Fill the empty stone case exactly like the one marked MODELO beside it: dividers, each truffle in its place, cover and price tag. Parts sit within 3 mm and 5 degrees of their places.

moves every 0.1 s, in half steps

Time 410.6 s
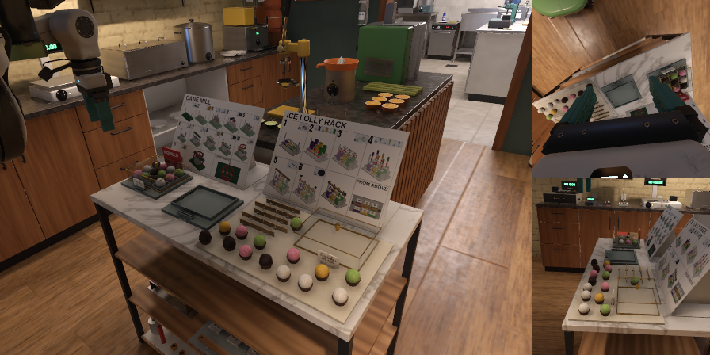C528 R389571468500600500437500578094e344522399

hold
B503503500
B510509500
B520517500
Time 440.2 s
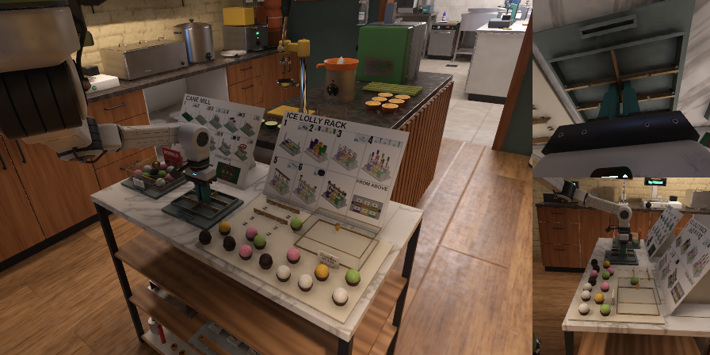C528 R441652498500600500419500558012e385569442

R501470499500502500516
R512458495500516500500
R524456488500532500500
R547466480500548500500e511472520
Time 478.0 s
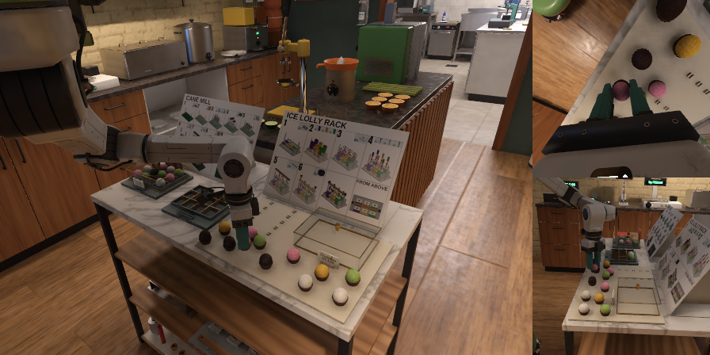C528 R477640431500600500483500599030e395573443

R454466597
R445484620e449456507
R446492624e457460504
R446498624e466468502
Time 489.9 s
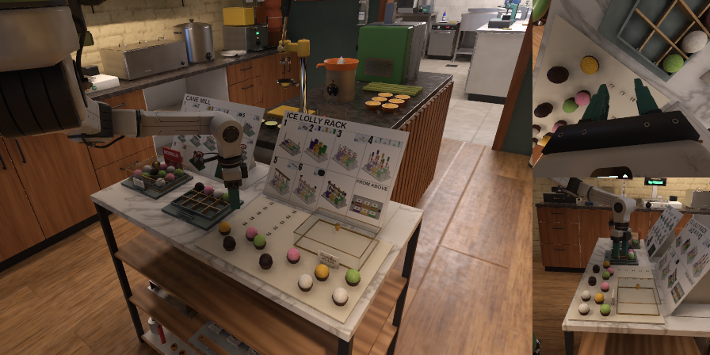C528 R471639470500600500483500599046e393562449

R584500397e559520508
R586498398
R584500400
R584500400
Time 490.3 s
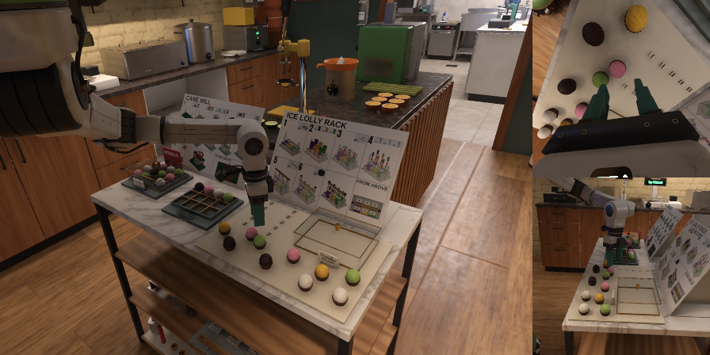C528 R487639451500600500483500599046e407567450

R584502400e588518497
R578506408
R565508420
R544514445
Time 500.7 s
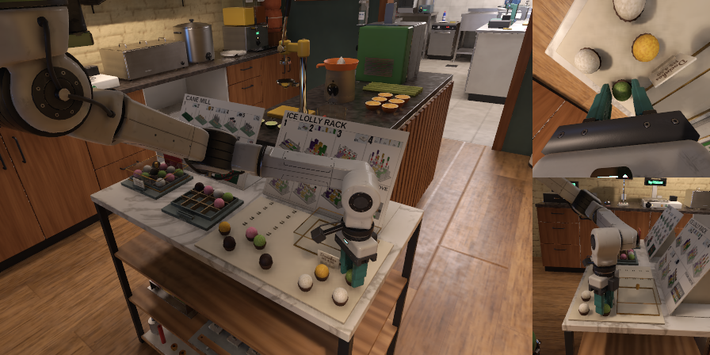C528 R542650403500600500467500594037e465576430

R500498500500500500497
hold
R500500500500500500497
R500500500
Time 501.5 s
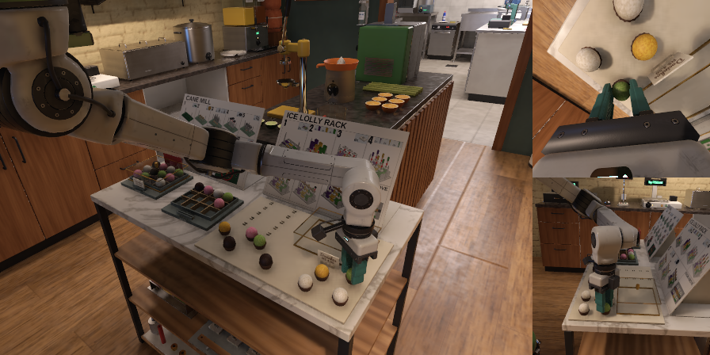C528 R542647403500600500467500594031e465575430

R491432508e491472528
R462434535500502500500e460474545
R428454564e423484555
R409476582499504501500e400494555
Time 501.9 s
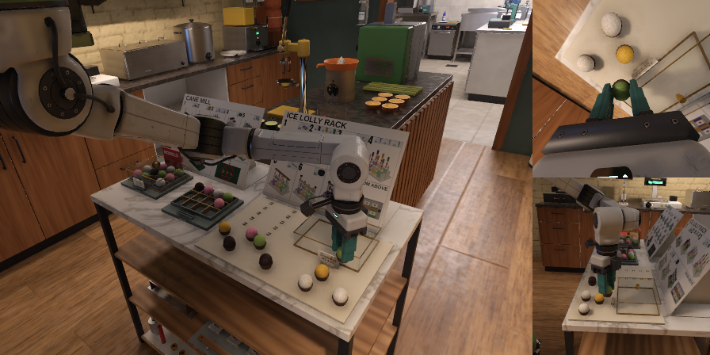C528 R534635411500600501467500595031e457570439

R406492584499504501500e395496546
R405498586500504500500e393496537
R405498586500506500500e393494529
R405500586e396492523
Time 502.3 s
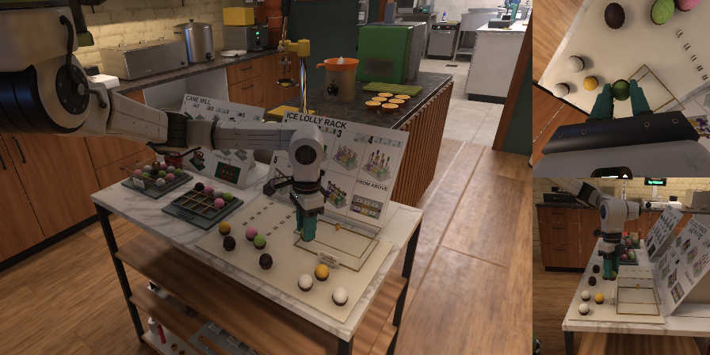C528 R515634429501600500471500596031e434569448

R406500587500506503500e399488518
R406500587500506503500e403486511
R406500584500506500500e405480507
R406500584500504500500
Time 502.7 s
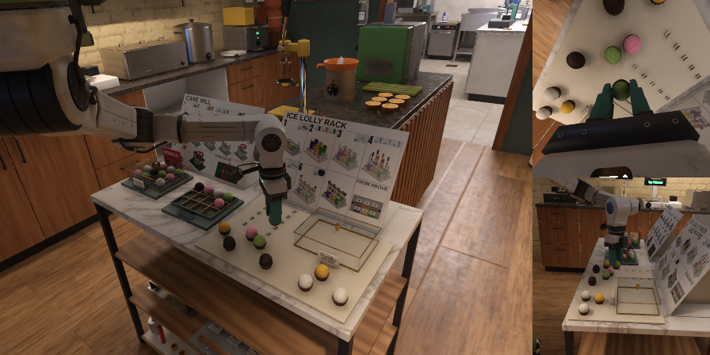C528 R495634447500600500475500597031e413566450

R405500586500504500500
R406498587501506501500
R408498586501506501500
R408500586499506501500e437478491
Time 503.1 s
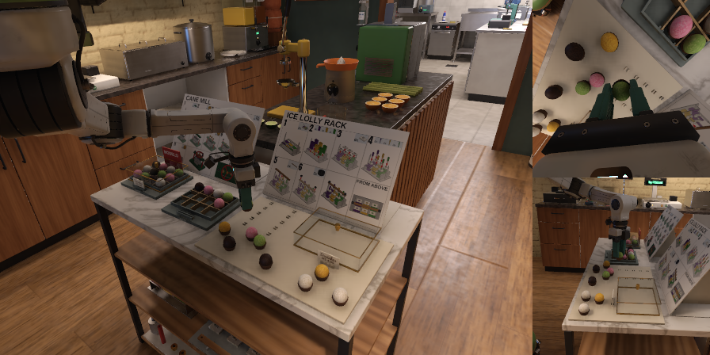C528 R476634466500600500479500598031e395563449

R405500586499504501500e441478489
R406500584500504500500e447478490
R409502582
R417506578501504501500
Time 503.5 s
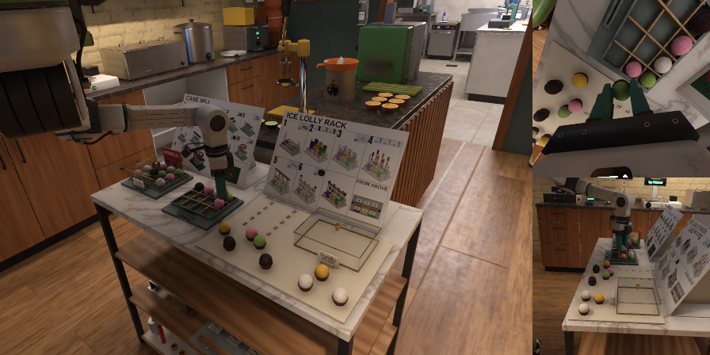C528 R459634482500600500482500598031e384559447

R428512564
R452516545
R474518525
R490512510
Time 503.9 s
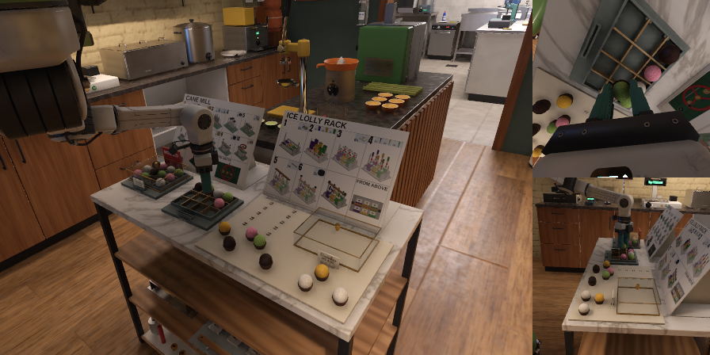C528 R445638494500600500483500599031e382559446

hold
hold
hold
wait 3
R500518500
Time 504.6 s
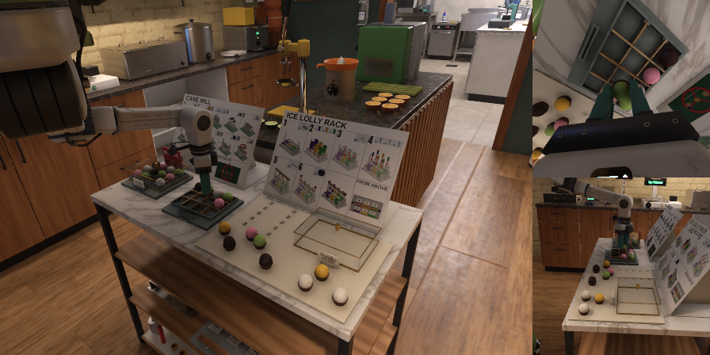C528 R445638495500600500483500599031e382560445

R500538500
R501544499
R501536499e509512497
R499526499
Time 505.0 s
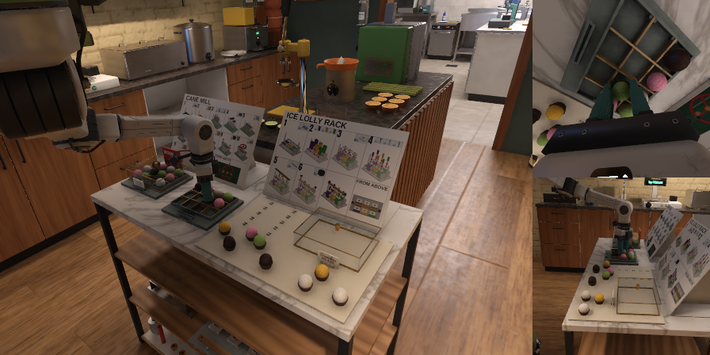C528 R445646495500600500483500599031e384563445

R499516501501502499509
R500508500
R500502500500500500500
hold
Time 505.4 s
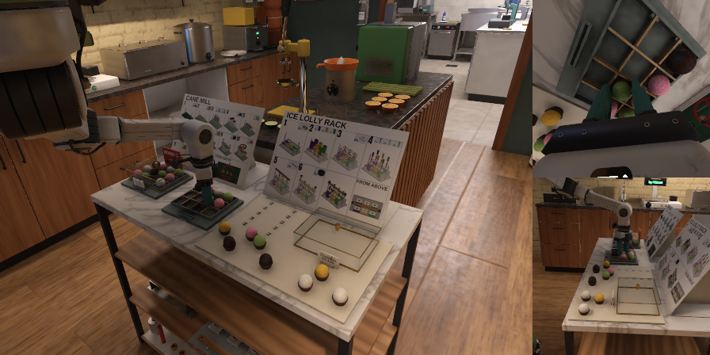C528 R445649495500600500484500599040e384564444

hold
hold
hold
R501482499
R502464496500500500505
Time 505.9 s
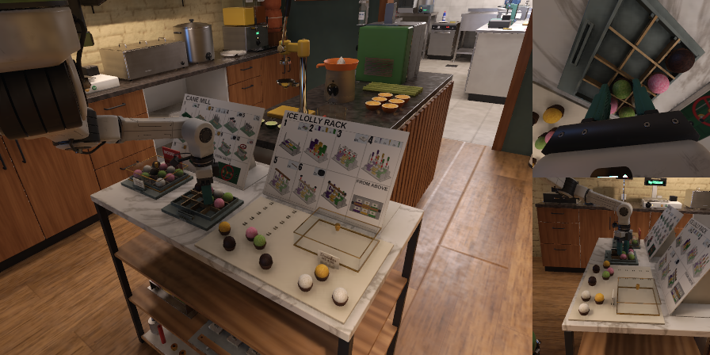C528 R445646495500600500484500599040e384564445

R508458476
R519464450
R531476419e478496491
R540486397e482502489
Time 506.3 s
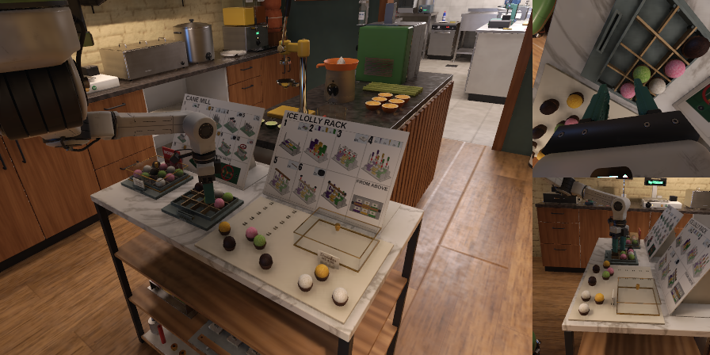C528 R450640482500600501484499599045e380562444

R545494384e489512488
R547498383e498518489
R545500381e507524490
R545502384e513524493
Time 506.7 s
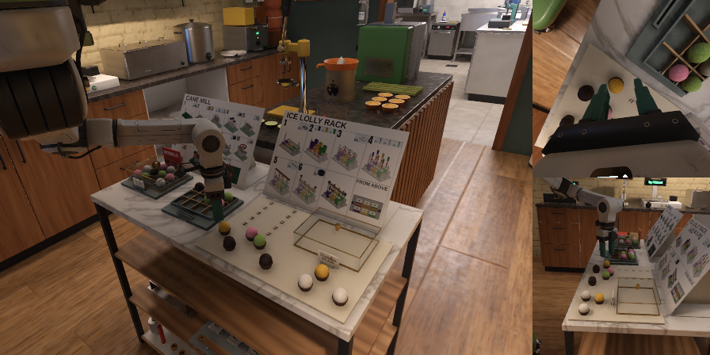C528 R458639460500600501483499599045e379565441

R542504395
R536508412
R525512439
R514514462
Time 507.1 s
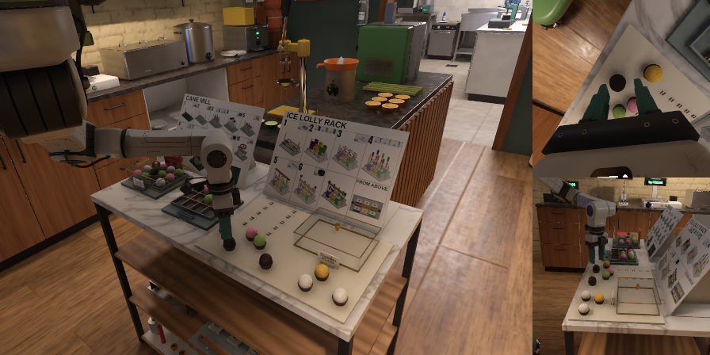C528 R465641441500600500483500599045e383570440

R506508483
hold
hold
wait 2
R500518500
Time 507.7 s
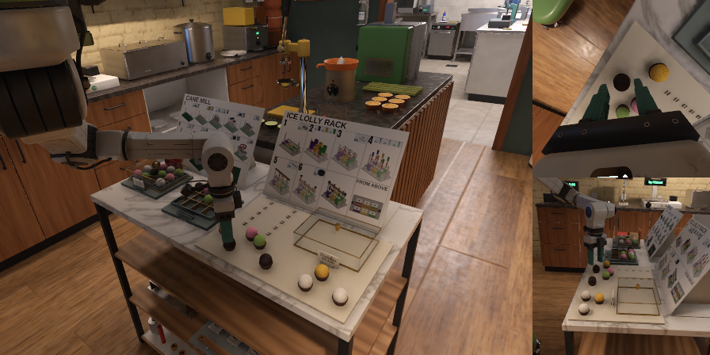C528 R466642439500600500483500599045e384571440

R500536500
R500536500
R500526500500500500497
R500514500
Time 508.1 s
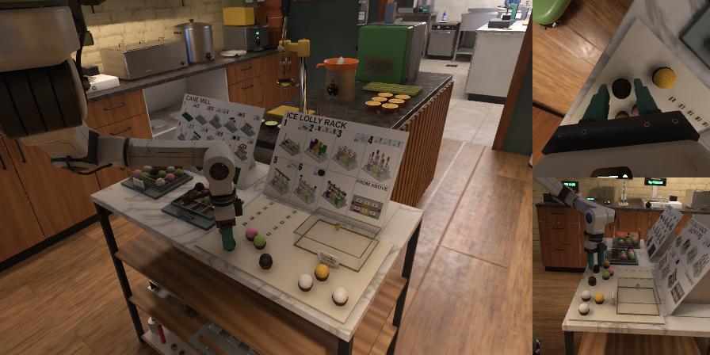C528 R466648440500600500483500599045e385574438

R500506500
hold
R500500500500500500497
hold
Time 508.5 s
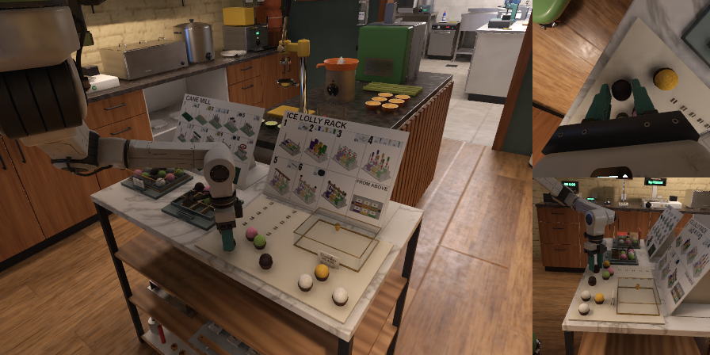C528 R466650440500600500484500599039e385575438

R500500500500500500497
hold
R499498499500500500497
hold
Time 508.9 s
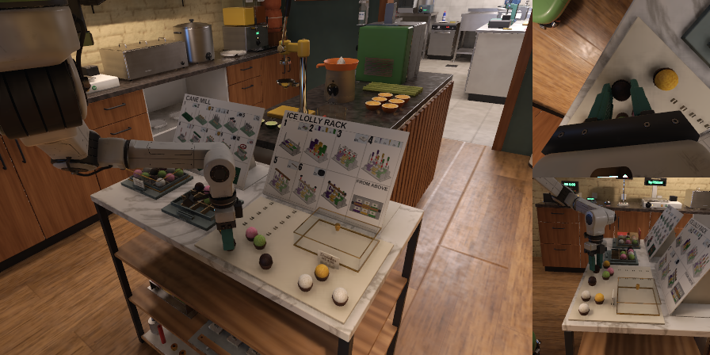C528 R466650439500600500484500599033e385575438

R500500500500500500497
hold
R501498499
R500488500
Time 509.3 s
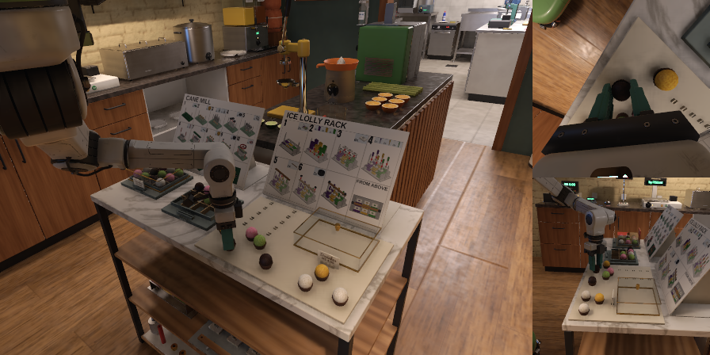C528 R466650440500600500483500599032e385575438

R500476500
R498452504
R494434514
R473442550
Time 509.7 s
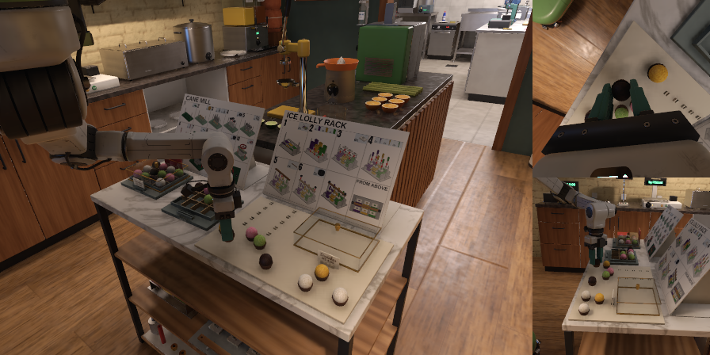C528 R466642440500600500484500599032e383571440

R454464589
R442482611e462458503
R441492615e470464503
R441496615e477472502
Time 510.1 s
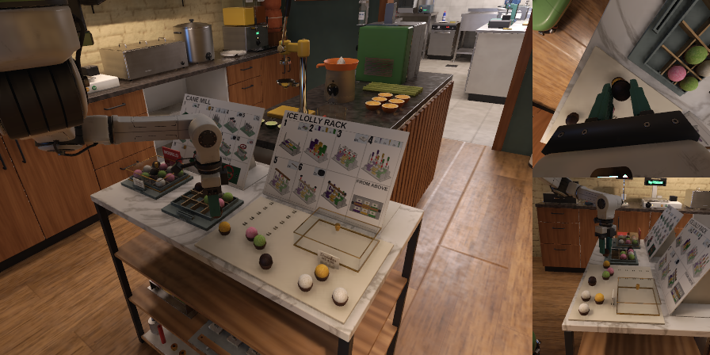C528 R456636459500600500484500599032e376562441

R442498614e487478504
R442498614e496480507
R444500613e504484510
R448504603e511488512
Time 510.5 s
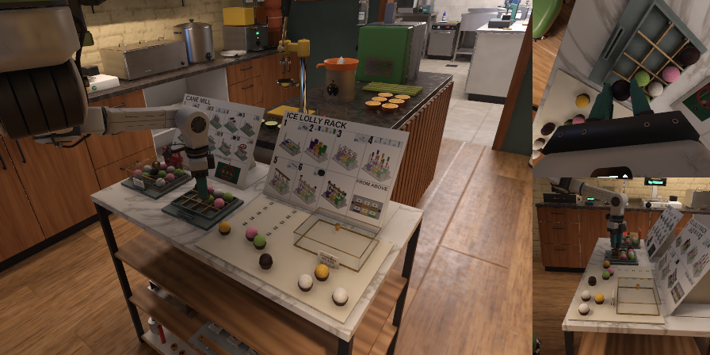C528 R444635484500600499484501599032e375558443

R456508588e517492512
R470510561
R482514536
R492510515
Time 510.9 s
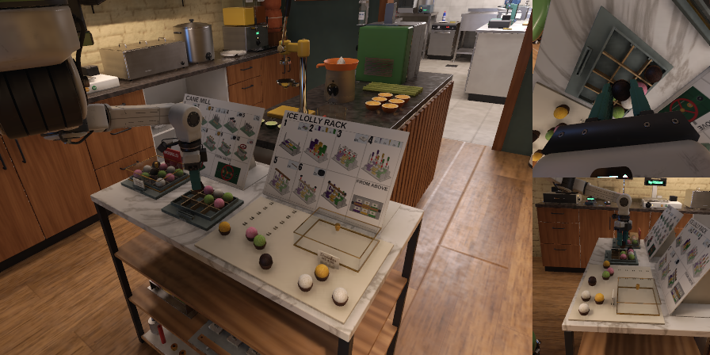C528 R436637500500600499483501599032e379558445

hold
hold
hold
hold
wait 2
